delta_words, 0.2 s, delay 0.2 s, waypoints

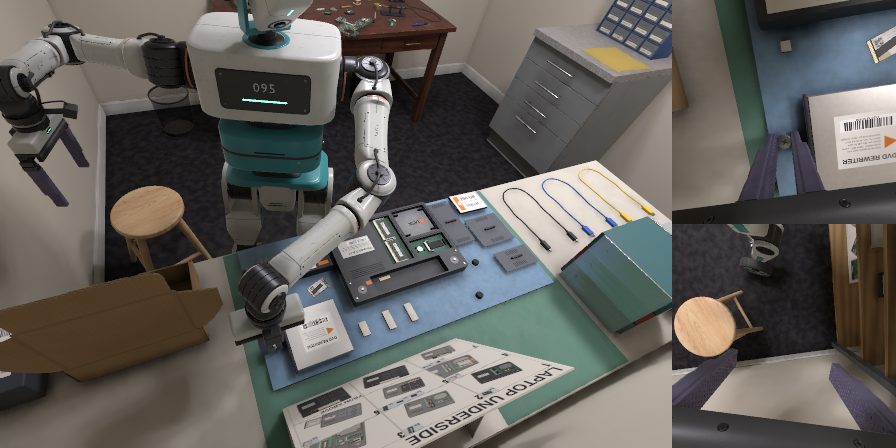R -600 654 618, 0 100 0, 10 0 -100, 128. L -69 749 260, 0 100 0, 93 0 37, 19. Base. Camera 1631, 7 77 63, 100 -9 0

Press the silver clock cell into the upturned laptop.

R right 0 ccw 1 L left 3 up 8 away 8 tipaway 0 close 7 B500500500
